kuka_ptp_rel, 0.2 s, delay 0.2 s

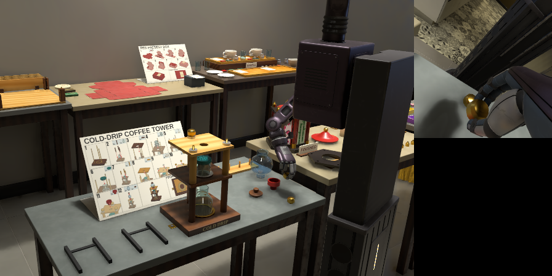R joints 63 52 -119 86 111 -61 -135, 290 -265 94, 1 0 -100, -90 43 -1, 23, tips 12 20 105, 20 55 105, 5 55 105, -8 35 48, -18 35 44. Torso joints 793. Base. Camera -463 1128 777, 61 -72 -33, -76 -65 3

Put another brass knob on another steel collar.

PTP_REL {A1 5.09, A2 -1.47, A3 1.71, A4 6.51, A5 1.35, A6 -2.03, A7 9.30}
GRIP(7.5)
SET_thumb({thumb_x -0.5, thumb_y 0.8, thumb_z -1.0})
SET_little({little_x -0.3, little_y 0.0, little_z -0.9})
